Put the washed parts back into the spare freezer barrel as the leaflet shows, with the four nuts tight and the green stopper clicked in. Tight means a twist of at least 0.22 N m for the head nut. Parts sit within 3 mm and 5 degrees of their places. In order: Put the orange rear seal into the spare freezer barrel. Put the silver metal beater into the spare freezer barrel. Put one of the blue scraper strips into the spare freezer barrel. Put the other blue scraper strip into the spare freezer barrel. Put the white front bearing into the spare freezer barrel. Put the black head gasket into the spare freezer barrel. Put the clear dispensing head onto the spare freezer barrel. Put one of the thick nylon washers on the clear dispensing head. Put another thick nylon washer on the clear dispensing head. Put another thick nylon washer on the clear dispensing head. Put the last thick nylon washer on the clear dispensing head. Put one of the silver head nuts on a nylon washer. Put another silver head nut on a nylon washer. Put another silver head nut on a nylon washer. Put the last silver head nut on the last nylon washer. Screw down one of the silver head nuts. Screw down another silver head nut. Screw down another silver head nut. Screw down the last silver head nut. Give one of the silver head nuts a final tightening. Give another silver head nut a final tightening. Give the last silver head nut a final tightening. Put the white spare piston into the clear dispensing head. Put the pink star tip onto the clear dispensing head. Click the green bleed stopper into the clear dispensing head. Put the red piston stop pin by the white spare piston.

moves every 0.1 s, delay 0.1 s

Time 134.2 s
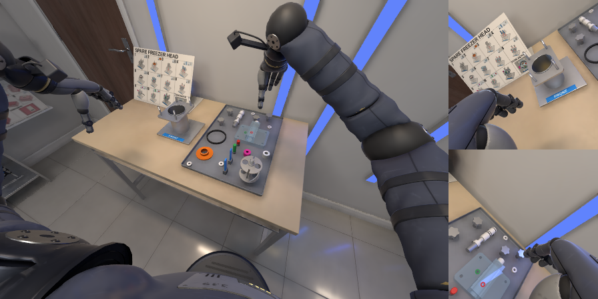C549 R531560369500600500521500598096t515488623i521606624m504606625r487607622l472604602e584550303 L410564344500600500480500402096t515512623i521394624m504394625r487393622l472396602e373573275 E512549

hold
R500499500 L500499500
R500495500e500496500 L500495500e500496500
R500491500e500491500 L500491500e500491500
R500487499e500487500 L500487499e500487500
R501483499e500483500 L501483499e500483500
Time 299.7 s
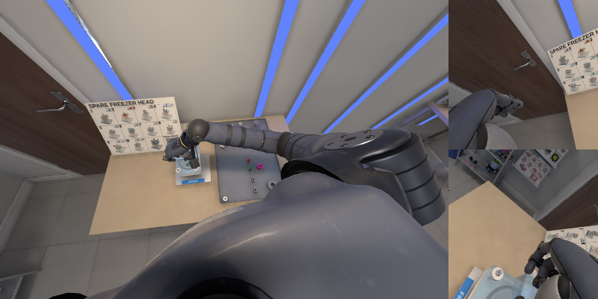C562 R459641322498600505400499492018t517523606i517570608m506543574r490540566l479539559e561608319 L359561261500600500549500413096t515512623i521394624m504394625r487393622l472396602e376569185 E471562

R533502540504502501500
R533506539503502501500
R533508539503503500500
R532510538504503500500
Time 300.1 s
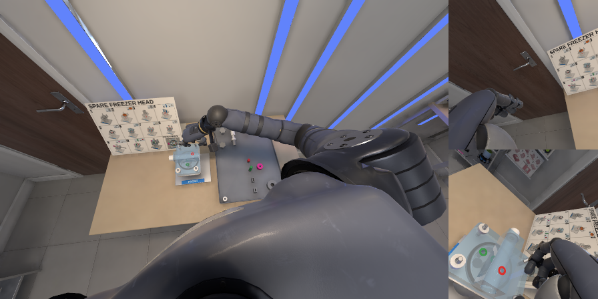C562 R472643337498599510400498494018t517523606i517570608m506543574r490540566l479539559e576602321 L359561261500600500549500413096t515512623i521394624m504394625r487393622l472396602e376569185 E471562

R532511538504502500500
R532512538504502500500
R532513539504503500500
R532515538503503500500
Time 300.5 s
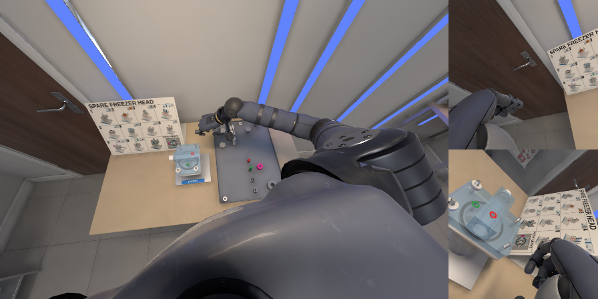C562 R486647354498599516400498498018t517523606i517570608m506543574r490540566l479539559e585596321 L359561261500600500549500413096t515512623i521394624m504394625r487393622l472396602e376569185 E471562

R531515537503502500500
R531517537504502500500
R531518537504503500500
R530520536504503500500
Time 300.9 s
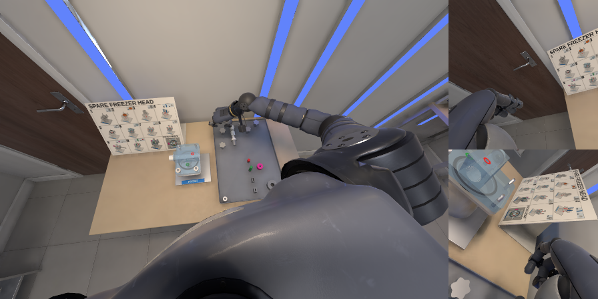C562 R499655371499598521400498502018t517523606i517570608m506543574r490540566l479539559e589593321 L359561261500600500549500413096t515512623i521394624m504394625r487393622l472396602e376569185 E471562

R530521536504502500500
R529523535504502500500
R528524534504503500500
R527527533504503500500
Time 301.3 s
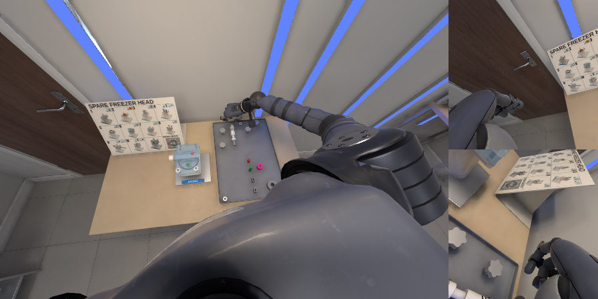C562 R512664387499596526400498505018t517523606i517570608m506543574r490540566l479539559e587594321 L359561261500600500549500413096t515512623i521394624m504394625r487393622l472396602e376569185 E471562

R527530532504502499500
R524534528504502499500
R520537523504503500500
R512535515504502500500
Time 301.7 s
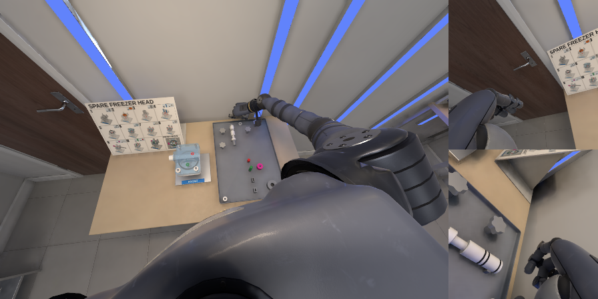C562 R523678401500595531400497509018t517523606i517570608m506543574r490540566l479539559e576600322 L359561261500600500549500413096t515512623i521394624m504394625r487393622l472396602e376569185 E471562

R505530507503501499500
R502518502
hold
R500500500
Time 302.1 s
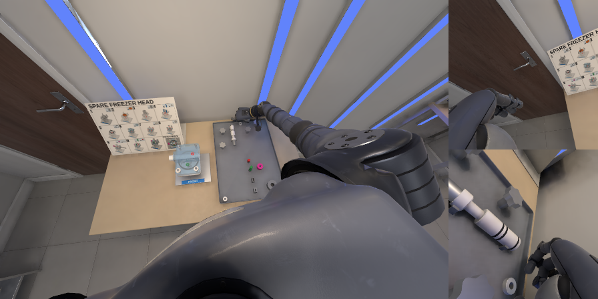C562 R526689404501594534401497511018t517523606i517570608m506543574r490540566l479539559e568603323 L359561261500600500549500413096t515512623i521394624m504394625r487393622l472396602e376569185 E471562

hold
R500501500
R499506501
R499512501t500503500i500498500
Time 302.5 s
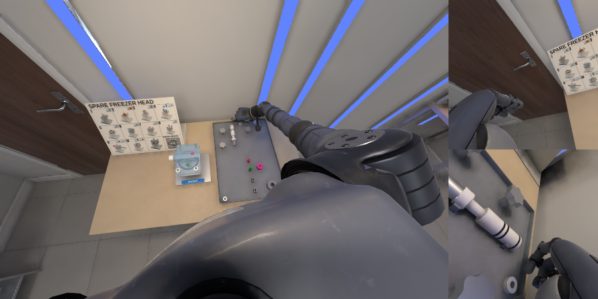C562 R526689404501594534401498511018t517523606i517570608m506543574r490540566l479539559e566603323 L359561261500600500549500413096t515512623i521394624m504394625r487393622l472396602e376569185 E471562

R499513501t500502500i500498499r500500499
R499511500t500502500i500498500r500501500
Ri500498500r500500499
R501502500i500500501r500500501
